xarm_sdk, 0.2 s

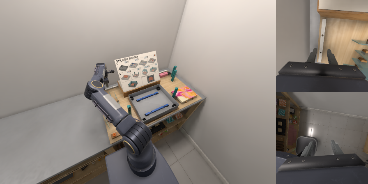R 367 -329 262, 25 7 -97, 26 -96 0, 60. L 8 839 94, -1 16 -99, 4 -99 -16, 36. Base. Head 65 47. Camera 4 74 731, 29 62 -73, 91 -42 0
right.set_servo_cartesian([366.9, -329.0, 261.6, 179.9, -15.0, 15.2])
right.set_gripper_position(466)
left.set_servo_cartesian([8.3, 839.1, 94.4, -170.9, 0.0, 2.2])
left.set_gripper_position(278)
base.move(0.0, 0.0, 0.0)
head.move(65.1, 47.0)

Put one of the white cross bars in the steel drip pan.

right.set_servo_cartesian([366.9, -329.2, 261.6, 179.9, -14.9, 15.2])
left.set_servo_cartesian([9.2, 840.3, 89.4, -170.9, 0.0, 2.0])
base.move(0.1, -0.1, 0.0)
